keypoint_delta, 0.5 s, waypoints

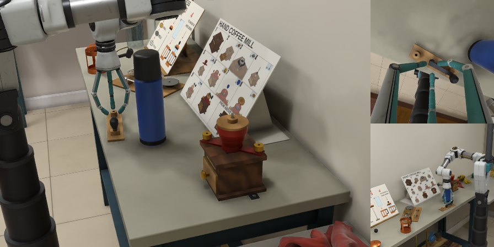R -262 671 1425, 0 100 0, 17 0 -99, 34, tips 0 -23 200, 20 12 199, -21 12 200. Base. Camera 733, -2 46 89, 100 4 0

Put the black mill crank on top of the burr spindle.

R499533501503500496502500505t500500500i500500500m500500500 B500500500
